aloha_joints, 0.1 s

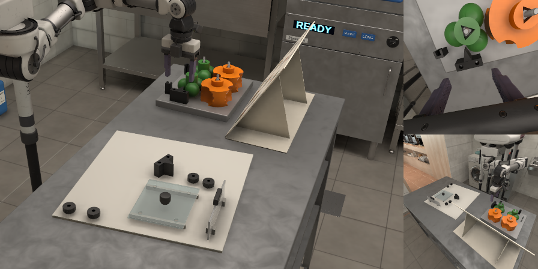R joints -94 104 82 104 74 94 -100, 610 308 1006, 0 -1 -100, 100 -3 0, 71. Torso joints 621. Base. Camera 1216 -1181 1760, -28 81 -52, 93 36 5
[-1.635, 1.823, 1.435, 1.814, 1.287, 1.641, -1.746, 0.65, 0.621, 0.000, 0.000, 0.000]

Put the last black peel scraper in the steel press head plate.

[-1.587, 1.856, 1.355, 1.806, 1.234, 1.709, -1.665, 0.65, 0.621, 0.000, 0.000, 0.000]
